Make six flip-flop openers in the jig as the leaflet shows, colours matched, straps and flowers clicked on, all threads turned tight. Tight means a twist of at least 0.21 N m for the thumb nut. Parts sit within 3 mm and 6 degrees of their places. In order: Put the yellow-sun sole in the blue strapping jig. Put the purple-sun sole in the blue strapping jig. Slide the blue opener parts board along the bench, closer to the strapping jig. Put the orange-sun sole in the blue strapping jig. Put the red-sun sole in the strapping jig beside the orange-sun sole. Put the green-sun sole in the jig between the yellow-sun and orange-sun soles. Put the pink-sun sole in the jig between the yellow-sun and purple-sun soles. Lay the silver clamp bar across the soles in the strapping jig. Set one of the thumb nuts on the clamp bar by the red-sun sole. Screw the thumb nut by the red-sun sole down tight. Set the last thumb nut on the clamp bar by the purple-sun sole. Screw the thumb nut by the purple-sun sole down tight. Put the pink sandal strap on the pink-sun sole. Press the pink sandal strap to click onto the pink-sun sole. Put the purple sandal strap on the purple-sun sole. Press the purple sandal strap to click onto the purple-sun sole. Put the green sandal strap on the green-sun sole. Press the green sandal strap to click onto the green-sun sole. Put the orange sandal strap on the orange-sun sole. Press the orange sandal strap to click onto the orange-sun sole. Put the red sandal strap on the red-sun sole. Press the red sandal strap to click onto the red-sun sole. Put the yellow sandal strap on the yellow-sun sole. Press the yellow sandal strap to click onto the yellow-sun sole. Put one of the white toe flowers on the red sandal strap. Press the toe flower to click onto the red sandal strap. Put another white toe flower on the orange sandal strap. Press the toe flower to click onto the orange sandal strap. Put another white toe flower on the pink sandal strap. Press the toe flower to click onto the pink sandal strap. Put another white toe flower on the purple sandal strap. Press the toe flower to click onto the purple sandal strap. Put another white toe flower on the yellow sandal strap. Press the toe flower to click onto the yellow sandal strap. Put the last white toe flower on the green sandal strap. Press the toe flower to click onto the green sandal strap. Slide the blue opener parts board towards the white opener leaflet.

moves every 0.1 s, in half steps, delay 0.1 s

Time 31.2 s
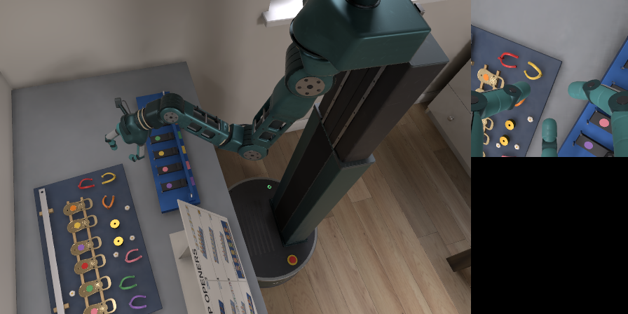C561 R437751386463593497591537519049t500467653i528516653m472516653e534732386

R437530417496488504500
R437530417496488502500
R439530417496490502500
R439528415494490504500
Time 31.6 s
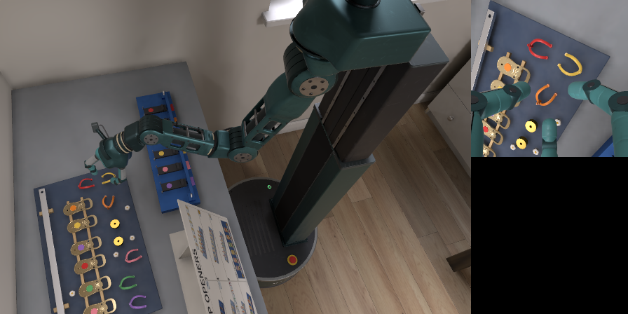C561 R424757368463592492588538527049t500467653i528516653m472516653e524729382

R441528413494492504500
R443526413496492504500
R447526415496494504500
R461532436496496504500
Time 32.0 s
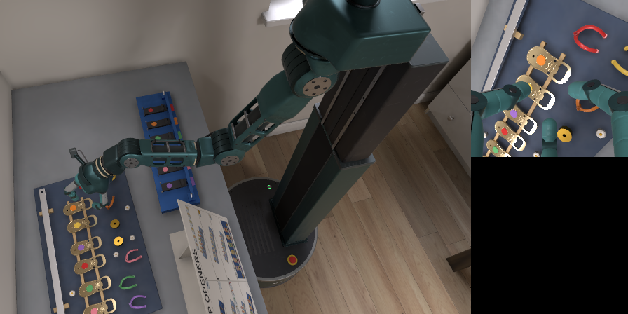C561 R412764350462592487586540531049t500467653i528516653m472516653e513723376

R474536460498496502500
R488526484
hold
R500500500
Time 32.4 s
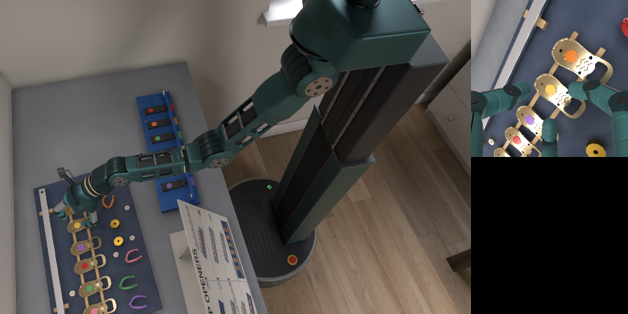C561 R406770340461591485585541533049t500467653i528516653m472516653e506718371

hold
R498502498
R494514494
R490528486498500502500
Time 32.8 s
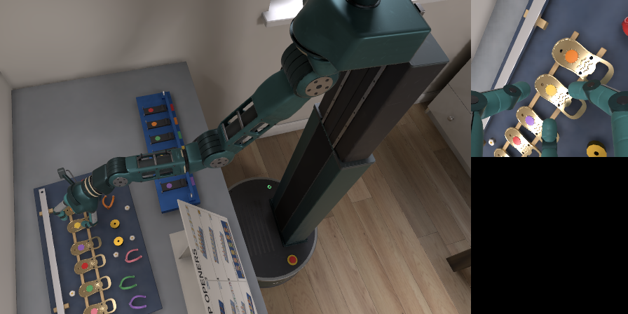C561 R406770340461591485585542533049t500467653i528516653m472516653e506718371

R488534484
R488532486
R490528492
R494524496
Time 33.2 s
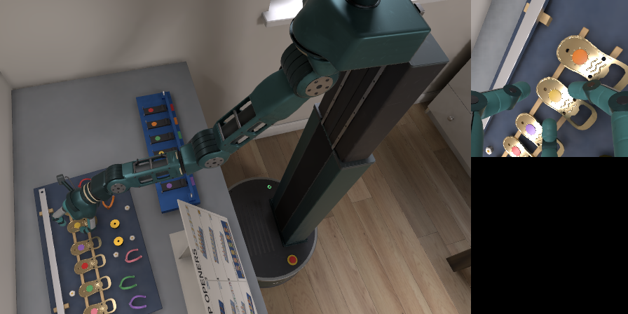C561 R403777337460590484584543533049t500467653i528516653m472516653e502714369

R498514500
R500506500
hold
Rt500503500i497499500m503499500
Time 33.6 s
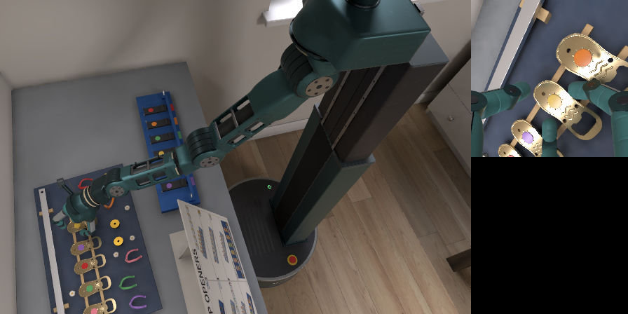C561 R402780336460590484584543533049t500467653i528516653m472516653e500712368

Rt500509500i496497500m504497500
Rt500505500
Rt500505500i495497500m505497500
Rt500504500i495497500m504497500
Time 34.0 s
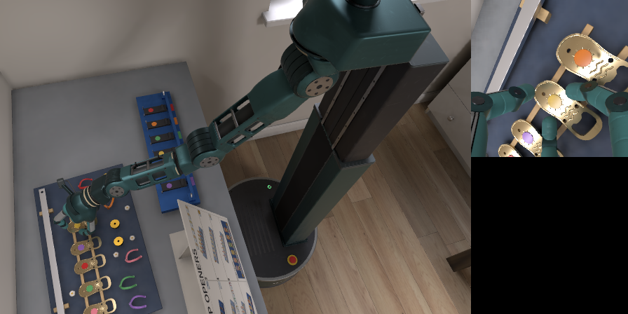C561 R402780336460590484584543533040t500473653i525514653m475514653e500712368

Rt500502500i498499500m502499500
Rt500507498i491495497m509495497
Rt500508497i489494495m511494495
Rt500508497i489493495m511493495
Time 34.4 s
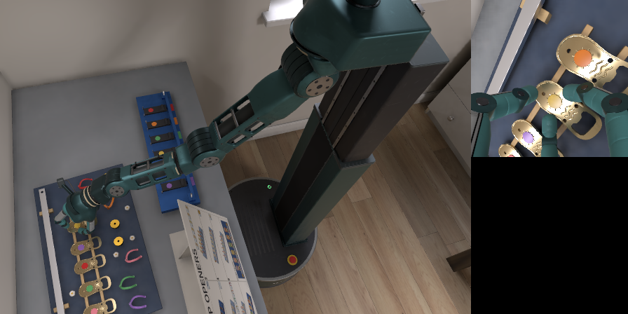C561 R402780336460590484584543533033t500477652i522513653m478513653e500712368

R500500500t500505498i488493495m512493495
R500496500t500503499i487492494m514492494
R500494500t500493503i497499500m503498500
R500492500
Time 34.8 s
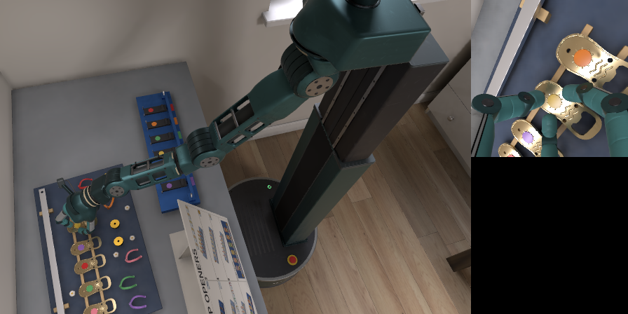C561 R403780336460590484584543533027t500485649i522513653m478513653e500712368

Ri496498500
Rm504498499
Ri496497498
Rm505497498
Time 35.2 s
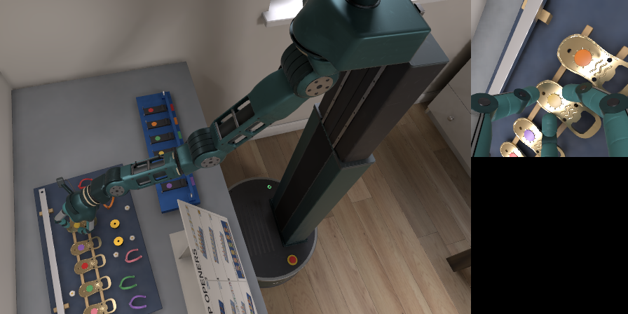C561 R403779336460590484584543533032t500478652i522513654m478513654e500713368

R500496502i495497498
R510480512i495497498m506497498
R524462528500502500500i494497498m506496497
R545456551m507496497
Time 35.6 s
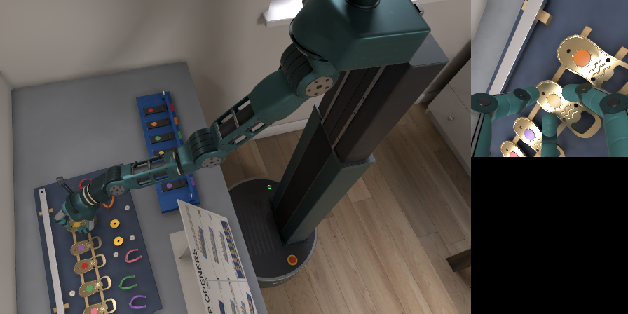C561 R403777337460590484584543533032t500478652i522513653m478513654e502714369

R561460567500502500500i494496497
R571472577498502500500i493496497m507496497
R571480579498502500500m508496496
R571488581498504500500i492496496
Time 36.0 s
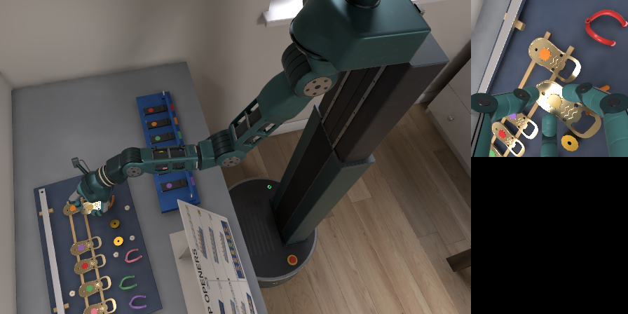C561 R415769350460590484585543531032t500478652i522513653m478513653e518725377

R571492581m509495496
R571494581500502498500i491495496
R571496583500502498500
R571500583500504500500m510494496
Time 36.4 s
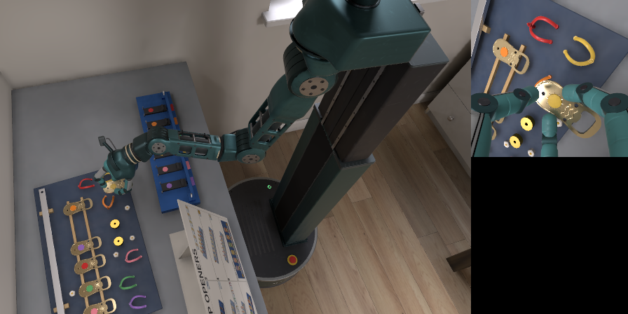C561 R430767367459590484585544529032t500478652i522513653m478513653e534732383

R571504581498504500500i490494496
R571506581m511494495
R571508581500504498500i489494496
R571514581500504498500m512493495
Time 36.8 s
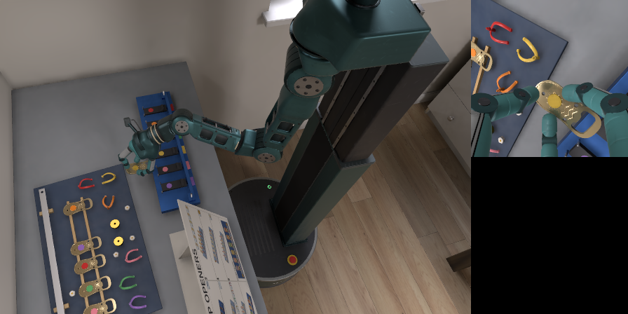C561 R445767384459590484586544526032t500478652i522513653m478513653e548734386

R569520577i488493495
R555526563500502500500
R539528544500502500500m513493494
R520520524i487493494
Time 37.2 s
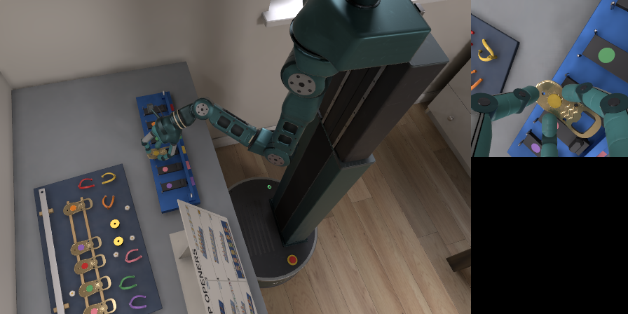C561 R459771399458590485586544524032t500478652i522513653m478513653e557734383

Rm513492494
Ri486492494m514492494
hold
Rm515492493
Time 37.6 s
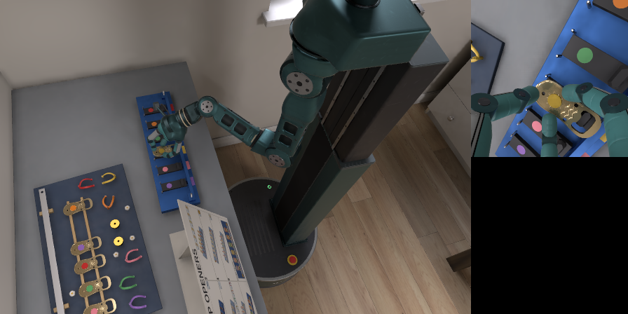C561 R461773402459590485587544524032t500478652i522513653m478513653e558734383

R498504500500500496500i485492493
R494510500502498492500m516491493
R494516498i485491493
R498518498t500498500i486492493m515492493
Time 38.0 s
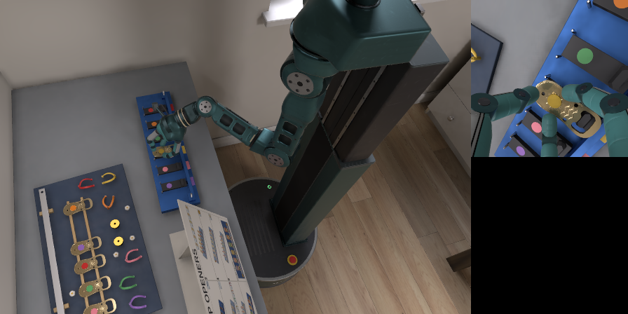C561 R461774402461591485588542525032t500478652i522512653m478513653e556734384

R502512500t500492500i491495494m510494493
Rt500489500i495497494m506497494
Ri497498495m505497494
Rt500496500i497499496m503498495
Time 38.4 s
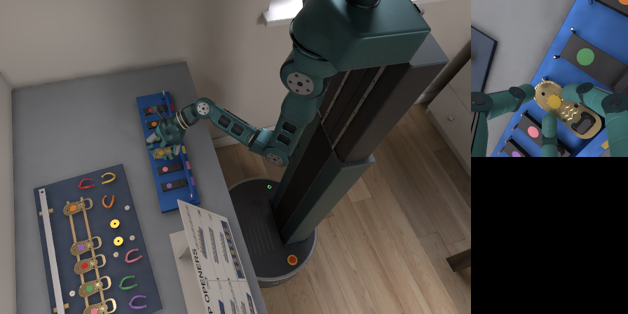C561 R461777402462591485588541525037t500471652i522513652m478513652e556734384

Ri498499498m503499497
Ri499500499m501499498
Ri500500499m501500500
Ri501501500m499500501
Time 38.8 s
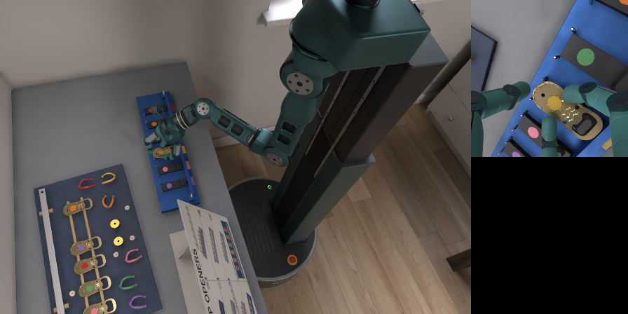C561 R461777402462591485588541525041t500467652i523513650m477513649e556734384

Ri502501501m498501502
Ri505503503m495503503
Rm495503503
Ri504502502
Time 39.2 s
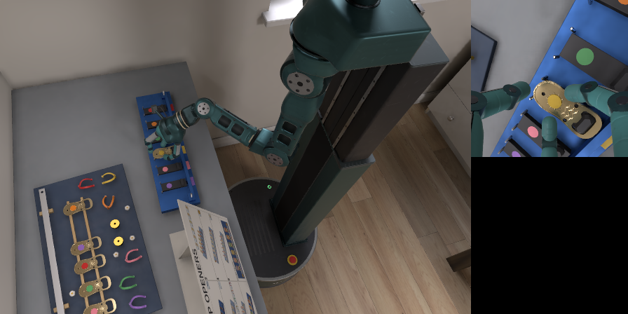C561 R461777402462591485588541525044t500467652i525515650m475514651e556734384

R498498498
R492484488
R482466472
R467460450500496498500
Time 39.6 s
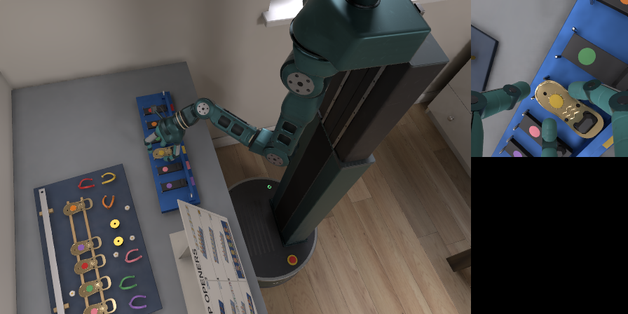C561 R460775401462591485588541525049t500467652i529517652m472516653e556734384

R455466427500494498500
R447474415502494498500
R447480411502494498500
R445484411502492498500
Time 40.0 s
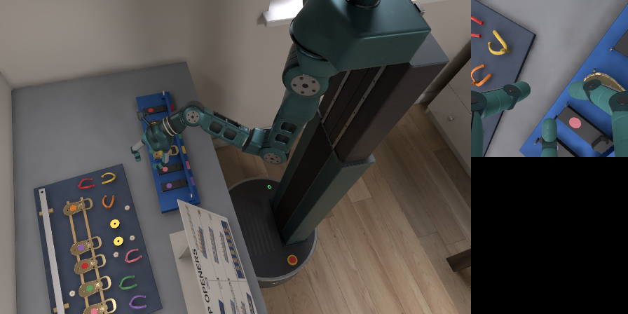C561 R452768388464592485588539528049t500467652i529517652m472516653e551734385

R445488411502492498500
R445492409502492498500
R447496409502492498500
R445496411502492498500
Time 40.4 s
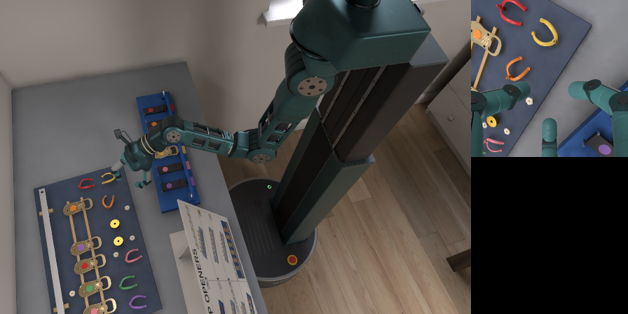C561 R440766369466593485587537534049t500467652i529517652m472516653e539733384

R445498411500492498500
R445500411500492498500
R445502409502492498500
R445504409502492498500
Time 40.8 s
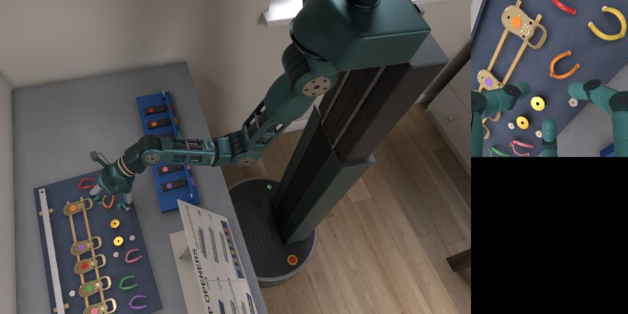C561 R429766350469594484585534539049t500467652i529517652m472516653e525729378

R445508411502494498500
R447512413502494498500
R449518415502492498500
R457524429502494498500
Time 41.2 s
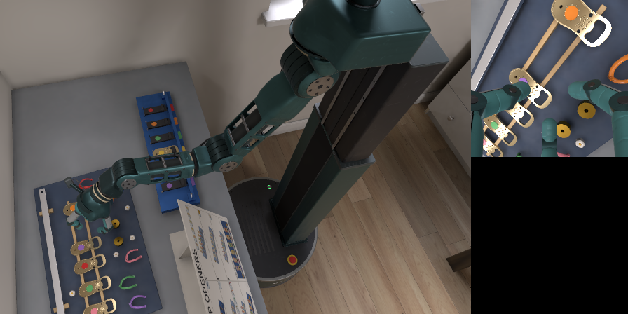C561 R417767331472595485584532544049t500467652i529517652m472516653e510720369

R467528450500496500500
R482522474
hold
hold
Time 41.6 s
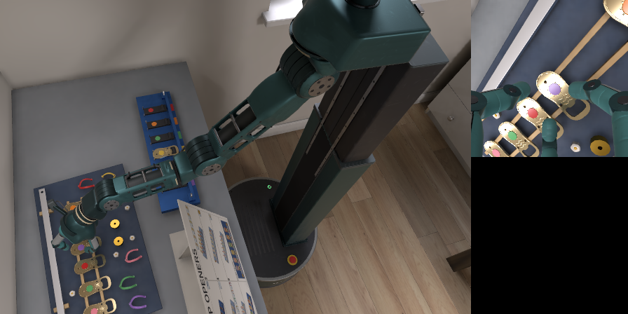C561 R410772319474595485583530547049t500467652i529517652m472516653e500710361

hold
R496516500
R492532496
R492536496
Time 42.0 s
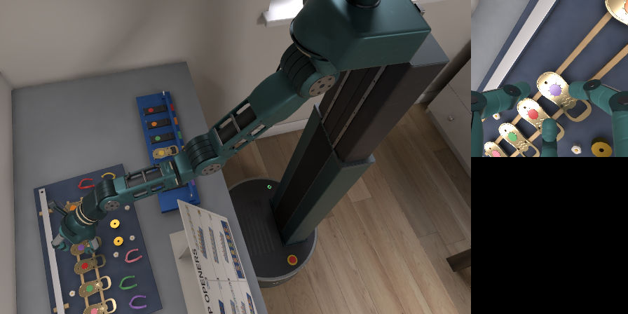C561 R410774319473595484583531547049t500467652i529517652m472516653e499709361

R494532498
R498518500
hold
R500500500
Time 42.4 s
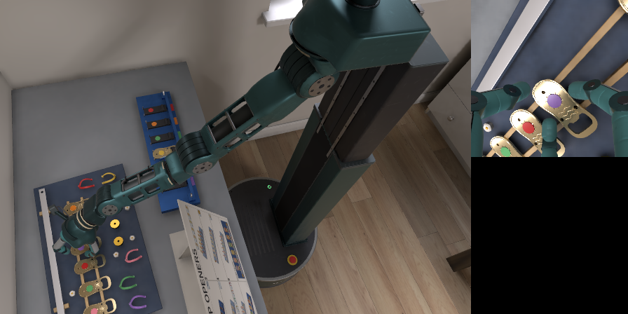C561 R409780319473595485583531547049t500467652i529517652m472516653e494704359

Rt500503500i498499500m503498500
Rt500508500i493496500m505497500
Rt500510500i491495500
Rt500505500i496498500m505497500
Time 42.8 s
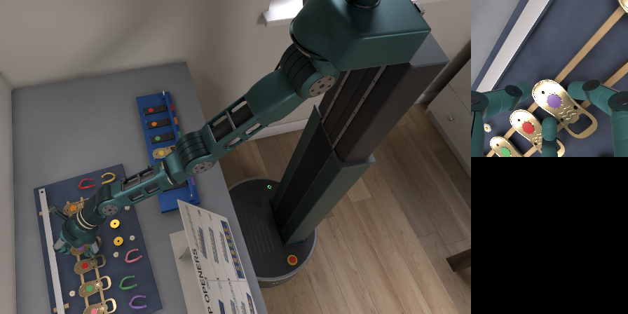C561 R409780319473595485583531547044t500470652i527515652m474515653e494703359

Ri499499500m502499500
Rt500505498i493496497m509495497
Rt500511495i486492493m515491493
Rt500515493i480488489m520488489
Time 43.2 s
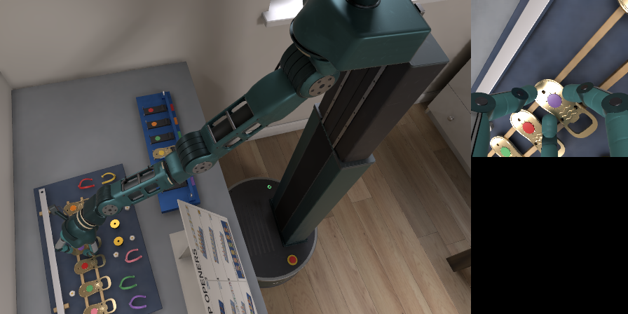C561 R409780319473595485583531547033t500476652i522513652m478513653e494703359

Rt500510496i480489490
Rt500504499i481489491m519489490
Rt500499501i482490491m518490491
R500498500t500487506i498499500m503498500
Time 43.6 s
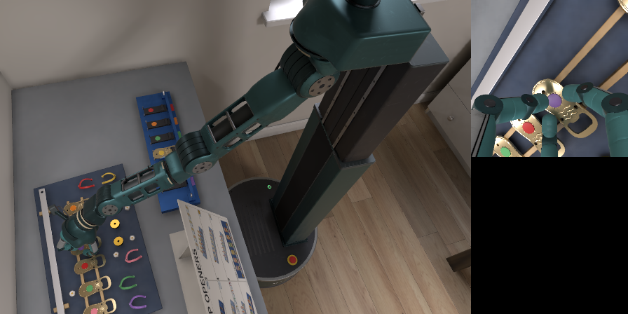C561 R409780319473595485583531547024t500490646i522513652m478513653e494703359

R500496500i497498500
R500494500
R500494500i496498499m504498499
Ri496497499
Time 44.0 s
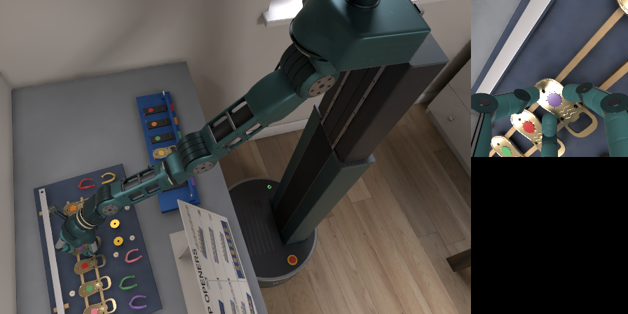C561 R409779319473595485583531547032t500478652i522513653m478513654e495704359

R500498500i495497499m505497498
hold
Ri494497498m506497498
R504498502
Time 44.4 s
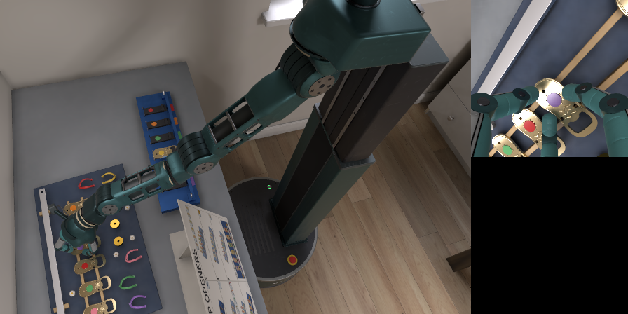C561 R408779319473595485583531547032t500477652i522513654m478513654e495704359

R514486510i494496497m506496497
R526476522i493496497m507496497
R540470534500502500500
R559474551i493496496m508496496
